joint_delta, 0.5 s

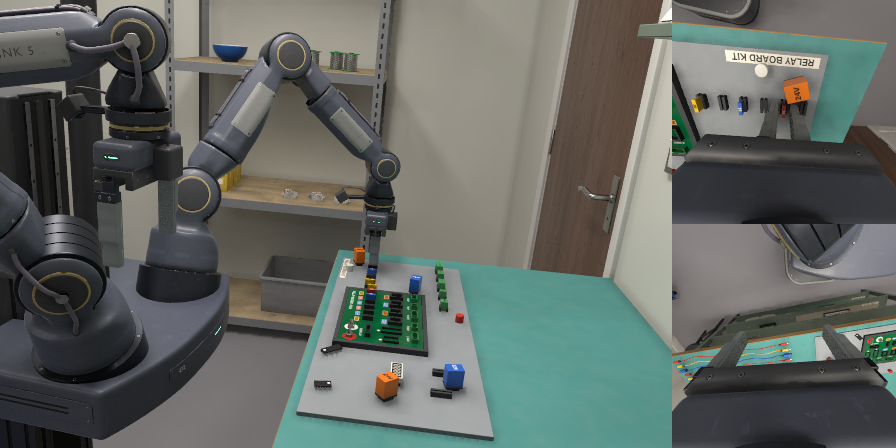R joints -35 -26 -11 115 -23 99 24, 219 -260 282, 0 0 -100, 0 100 0, 110. L joints 24 25 -11 99 -17 47 -17, 401 447 33, 0 0 -100, -10 100 0, 16. Torso joints 500. Base. Camera 571 -862 526, -19 93 -30, 97 22 7

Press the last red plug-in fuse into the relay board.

L500501500500500500500484 B500500500
